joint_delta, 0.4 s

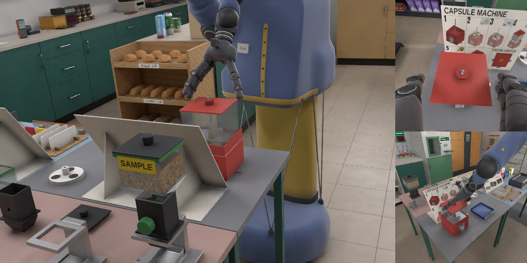R joints 142 3 -117 125 -54 -6 -72, 655 149 262, 60 13 -79, 20 -98 -1, 152, tips 0 -92 177, 15 91 178, -15 91 178. Torso joints 521. Base. Camera 1725 965 654, -71 -60 -36, -61 79 -9

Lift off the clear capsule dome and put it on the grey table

R479492485486503480488500t500500500i500500500m500500500 B500500500
